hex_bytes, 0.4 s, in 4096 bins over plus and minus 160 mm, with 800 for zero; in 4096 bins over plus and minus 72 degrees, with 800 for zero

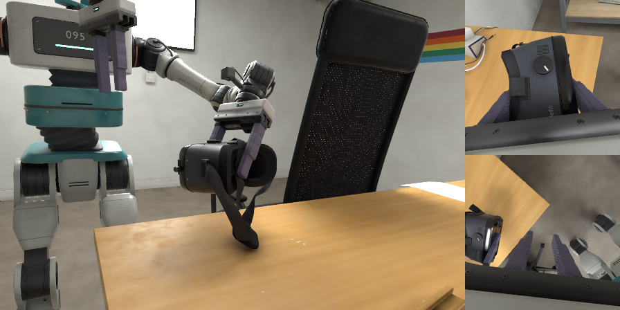R -258 -4 674, 11 99 -9, -85 14 51, 41. L -10 152 621, -27 78 -56, -78 16 60, 92. Camera 294, 1 19 98, 100 -6 0

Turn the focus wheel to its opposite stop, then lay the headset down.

9034C28AC8BF83A969AE9C2B88895397985F7B85C4
